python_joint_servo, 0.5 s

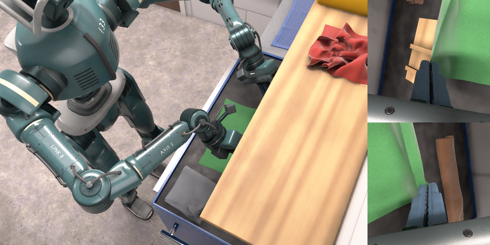R joints 83 20 -93 92 43 -67 -10, 592 -6 485, 67 15 -73, 74 0 67, 2. L joints 59 51 -59 105 55 -62 -46, 580 194 500, 62 -28 -73, -76 0 -65, 2. Torso joints 498. Base. Camera 736 -403 1417, -34 39 -86, 86 49 -12
right.servo_j([1.449, 0.347, -1.615, 1.610, 0.752, -1.165, -0.183])
right.gripper.move(0.002)
left.servo_j([1.037, 0.882, -1.029, 1.829, 0.966, -1.074, -0.798])
left.gripper.move(0.002)
torso.move(0.498)
base.move(0.000, 0.000, 0.000)

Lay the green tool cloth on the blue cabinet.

right.servo_j([1.475, 0.369, -1.617, 1.700, 0.823, -1.225, -0.152])
right.gripper.move(0.000)
left.servo_j([1.035, 0.950, -1.010, 1.975, 1.020, -1.167, -0.722])
left.gripper.move(0.000)
